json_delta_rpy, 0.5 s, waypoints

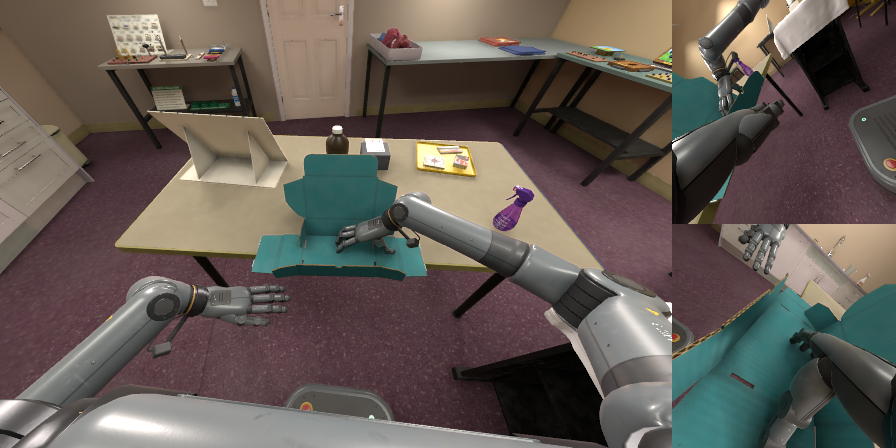R 536 -44 719, 0 1 -100, -1 100 1, 96, tips 17 -37 106, 32 130 107, 6 131 107, -21 131 104. L 301 247 721, 6 -9 -99, -37 92 -11, 28, tips 57 -103 74, 33 -142 96, 6 -153 101, -22 -144 97. Base. Head 6 49. Camera 125 8 1309, 66 6 -75, 10 -100 0

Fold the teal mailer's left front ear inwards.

{"right": {"position": {"x": -1.8, "y": -3.6, "z": -14.7}, "rotation": {"roll": -1.8, "pitch": 1.1, "yaw": 0.1}, "thumb": {"thumb_x": 0.5, "thumb_y": 3.0, "thumb_z": 2.1}, "index": {"index_x": -0.1, "index_y": -0.1, "index_z": 0.1}, "middle": {"middle_x": 0.0, "middle_y": -9.1, "middle_z": 5.6}, "ring": {"ring_x": 0.2, "ring_y": -0.8, "ring_z": 1.0}}, "left": {"position": {"x": 43.9, "y": 19.7, "z": -5.6}, "rotation": {"roll": 2.0, "pitch": 3.2, "yaw": 1.7}, "thumb": {"thumb_x": 0.0, "thumb_y": 0.0, "thumb_z": -0.3}, "index": {"index_x": 0.1, "index_y": -0.7, "index_z": 0.4}, "middle": {"middle_x": 0.0, "middle_y": 0.3, "middle_z": 0.3}, "ring": {"ring_x": -0.3, "ring_y": 0.0, "ring_z": -0.1}}, "base": {"forward": 0.1, "left": 0.0, "turn_left": 0.0}, "head": {"pan": -0.1, "tilt": 0.0}}
